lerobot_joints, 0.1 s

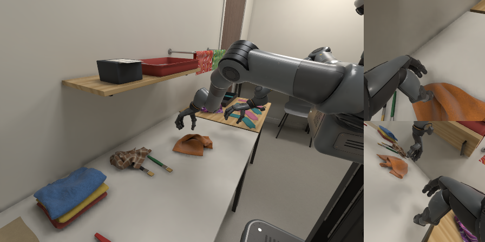R joints 29 106 -61 127 154 5 -67, 473 -320 864, 30 16 -94, 83 44 33, 67, tips 17 5 123, 27 88 124, 6 89 124, -16 88 121. L joints 105 21 -123 82 74 -42 100, 660 -43 879, -7 -1 -100, -100 -6 7, 50, tips 17 -13 123, 27 -80 124, 6 -80 124, -16 -80 121. Torso joints 647. Base. Camera 262 688 1317, 46 -77 -43, -85 -52 2
{"right_j1.pos": 29.0, "right_j2.pos": 106.4, "right_j3.pos": -61.2, "right_j4.pos": 126.7, "right_j5.pos": 154.3, "right_j6.pos": 5.4, "right_j7.pos": -66.5, "right_grip.pos": 69, "right_thumb_x.pos": 17.2, "right_thumb_y.pos": 5.4, "right_thumb_z.pos": 123.2, "right_index_x.pos": 27.4, "right_index_y.pos": 88.3, "right_index_z.pos": 124.2, "right_middle_x.pos": 5.6, "right_middle_y.pos": 88.5, "right_middle_z.pos": 124.4, "right_ring_x.pos": -16.3, "right_ring_y.pos": 88.2, "right_ring_z.pos": 121.3, "left_j1.pos": 105.2, "left_j2.pos": 21.4, "left_j3.pos": -123.0, "left_j4.pos": 81.7, "left_j5.pos": 73.6, "left_j6.pos": -42.1, "left_j7.pos": 100.4, "left_grip.pos": 52, "left_thumb_x.pos": 16.9, "left_thumb_y.pos": -13.5, "left_thumb_z.pos": 123.3, "left_index_x.pos": 26.6, "left_index_y.pos": -80.2, "left_index_z.pos": 124.2, "left_middle_x.pos": 5.6, "left_middle_y.pos": -80.2, "left_middle_z.pos": 124.1, "left_ring_x.pos": -15.5, "left_ring_y.pos": -79.9, "left_ring_z.pos": 120.5, "t1.pos": 646.7, "forward.pos": 0.0, "left.pos": 0.0, "turn_left.pos": 0.0}

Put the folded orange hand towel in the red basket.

{"right_j1.pos": 29.2, "right_j2.pos": 106.4, "right_j3.pos": -61.3, "right_j4.pos": 126.6, "right_j5.pos": 154.5, "right_j6.pos": 5.4, "right_j7.pos": -66.7, "right_grip.pos": 70, "right_thumb_x.pos": 17.0, "right_thumb_y.pos": 5.2, "right_thumb_z.pos": 123.2, "right_index_x.pos": 27.5, "right_index_y.pos": 88.2, "right_index_z.pos": 124.2, "right_middle_x.pos": 5.6, "right_middle_y.pos": 88.8, "right_middle_z.pos": 124.7, "right_ring_x.pos": -15.9, "right_ring_y.pos": 87.4, "right_ring_z.pos": 121.4, "left_j1.pos": 106.3, "left_j2.pos": 23.0, "left_j3.pos": -122.6, "left_j4.pos": 83.7, "left_j5.pos": 74.1, "left_j6.pos": -42.7, "left_j7.pos": 99.9, "left_grip.pos": 52, "left_thumb_x.pos": 17.0, "left_thumb_y.pos": -13.6, "left_thumb_z.pos": 123.3, "left_index_x.pos": 27.1, "left_index_y.pos": -80.1, "left_index_z.pos": 124.3, "left_middle_x.pos": 5.6, "left_middle_y.pos": -80.6, "left_middle_z.pos": 124.1, "left_ring_x.pos": -16.1, "left_ring_y.pos": -79.9, "left_ring_z.pos": 120.5, "t1.pos": 646.6, "forward.pos": -0.1, "left.pos": 0.0, "turn_left.pos": 0.0}
